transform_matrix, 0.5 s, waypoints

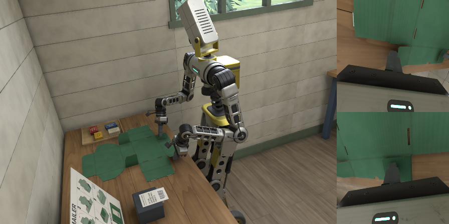R 349 -79 23, 22 36 -91, 14 -93 -33, 0. L 332 202 37, 25 -32 -91, -3 -95 32, 0. Base. Camera 585 1304 892, -19 -87 -45, -96 27 -10
right matrix: 0.964 0.143 0.223 0.349 0.056 -0.932 0.357 -0.079 0.259 -0.332 -0.907 0.023; gripper: 0.000
left matrix: 0.967 -0.025 0.254 0.332 0.059 -0.946 -0.320 0.202 0.248 0.324 -0.913 0.037; gripper: 0.000
base: 0.000 0.000 0.000

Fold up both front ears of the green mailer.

right matrix: 0.968 0.132 0.215 0.347 0.050 -0.936 0.349 -0.079 0.248 -0.327 -0.912 0.014
left matrix: 0.968 -0.030 0.250 0.337 0.056 -0.943 -0.328 0.148 0.246 0.331 -0.911 0.067
